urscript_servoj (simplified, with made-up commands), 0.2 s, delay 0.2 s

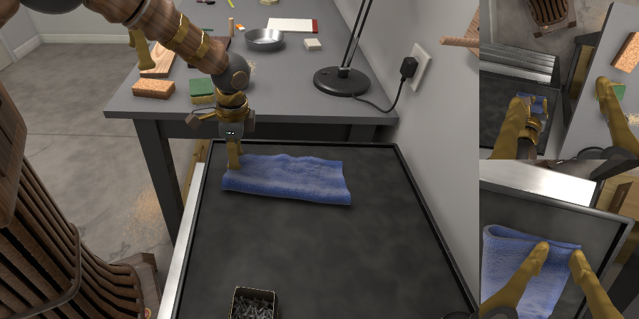R joints 115 -13 1 69 7 -44 37, 569 -130 890, 2 0 -100, 49 87 1, 32. L joints 150 -8 37 90 -14 -61 43, 429 -5 1117, 0 0 -100, 0 100 0, 100. Torso joints 419. Camera 385 -606 1353, 28 68 -68, 92 -39 -2
right: servoj([2.0141, -0.2341, 0.0097, 1.2077, 0.1227, -0.7673, 0.6385])
right: rq_move(175)
left: servoj([2.6190, -0.1481, 0.6383, 1.5677, -0.2391, -1.0676, 0.7420])
left: rq_move(0)
set_torso([0.419])

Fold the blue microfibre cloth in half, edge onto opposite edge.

right: servoj([2.0109, -0.2331, 0.0122, 1.2150, 0.1243, -0.7673, 0.6375])
right: rq_move(173)
left: servoj([2.6173, -0.1488, 0.6380, 1.5644, -0.2391, -1.0699, 0.7413])
